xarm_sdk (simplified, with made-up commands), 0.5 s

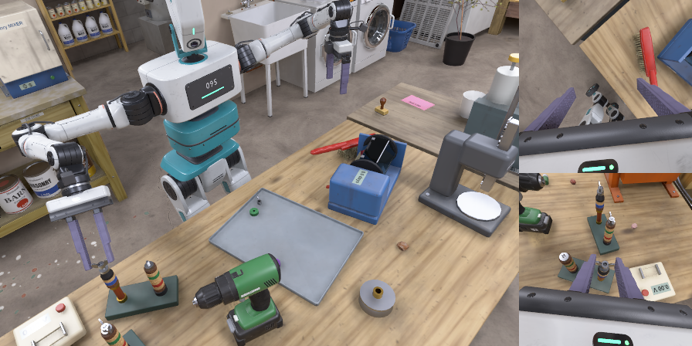R 419 -598 189, 61 -27 -75, -41 -91 0, 39. L 387 398 230, 0 0 -100, 83 -56 0, 128. Base. Camera 1075 -649 832, -58 51 -64, 71 70 -9
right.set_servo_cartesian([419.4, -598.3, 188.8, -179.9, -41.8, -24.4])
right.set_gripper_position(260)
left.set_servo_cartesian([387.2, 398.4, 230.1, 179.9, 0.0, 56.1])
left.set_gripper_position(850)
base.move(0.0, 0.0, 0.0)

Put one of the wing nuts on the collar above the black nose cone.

right.set_servo_cartesian([420.2, -598.8, 183.0, -179.9, -41.8, -28.0])
right.set_gripper_position(224)
left.set_servo_cartesian([387.2, 398.6, 230.1, 179.9, 0.0, 56.1])
base.move(-0.1, 0.0, 0.0)
